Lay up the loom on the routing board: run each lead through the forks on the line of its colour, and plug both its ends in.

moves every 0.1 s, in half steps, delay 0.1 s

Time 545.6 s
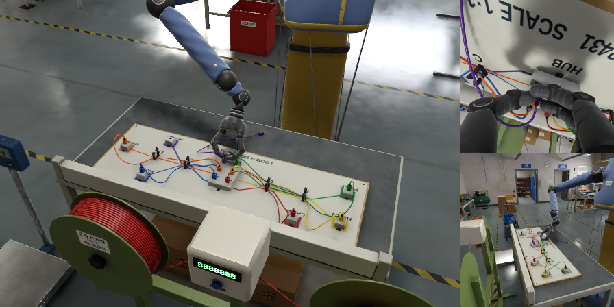C540 R499777574472577443596519480000t500486661i515498656m485516662e437652679

R500504500514498495500
R501508502502504496500
R501512502
R501514502505498504500
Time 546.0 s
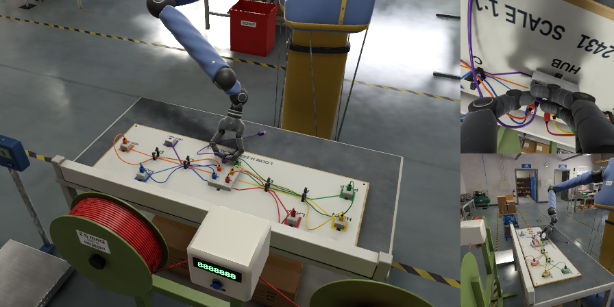C540 R499777574476583449597516480000t500486661i515498656m485516662e437652678

R499516498507494507500
R500516497502498503500
R499516498499502498500t500519486m500479490
hold
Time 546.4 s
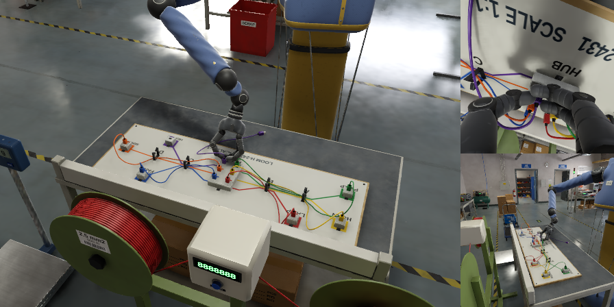C540 R499778574475583450597519482000t500486661i515498656m485516661e438652677

R499510498
hold
hold
R503502500500500500500
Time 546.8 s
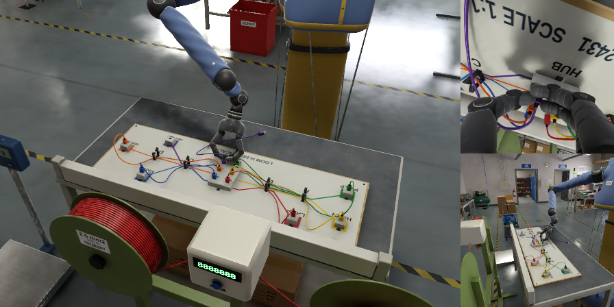C540 R499779574475583449597517481000t500486660i515498656m485516661e438652677

R504496502t500515490i500496497m500484493
R504494502500498500500t500505497i500499499m500494498
Rt500499500i500501500m500500499
Rt500497500i500502500m500502500
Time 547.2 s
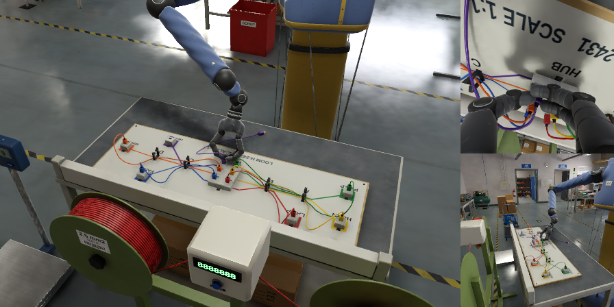C540 R499779574476583449597517482000t500486661i515498657m485516662e437652678

Rt500496500i500503500m500504500
Rt500495500i500505500m500505500
Rt500490499i500519502m500509499
Rt500494499i500519503
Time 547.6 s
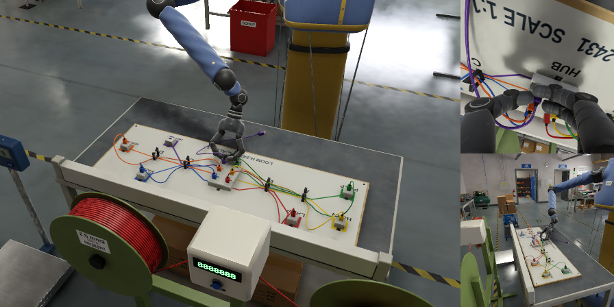C540 R499779574476583449597517482007t500481661i515502657m485520662e437652678

Rt500497498m500507498
Ri500508502m500503499
Rt500501499m500498499
Rm500495501
